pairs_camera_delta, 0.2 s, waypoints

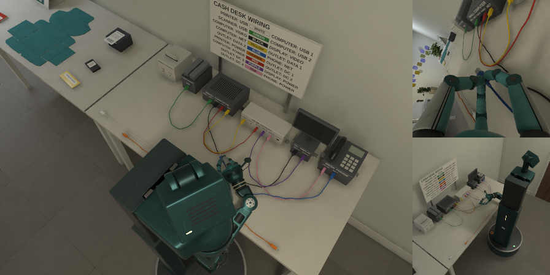R 76 102 1351, -35 -50 79, 26 76 60, 3, tips 0 -1 144, 13 7 151, -12 7 151. Base. Camera 1292, -3 -53 -85

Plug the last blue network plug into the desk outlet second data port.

position x=+28 y=-3 z=+2 rotation rx=+1.5 ry=+3.2 rz=+9.2 grip=+2 thumb thumb_x=+0 thumb_y=+1 thumb_z=+0 index index_x=-28 index_y=-13 index_z=-20 middle middle_x=+28 middle_y=-13 middle_z=-20 | base forward=+0 left=+0 turn_left=+0.0
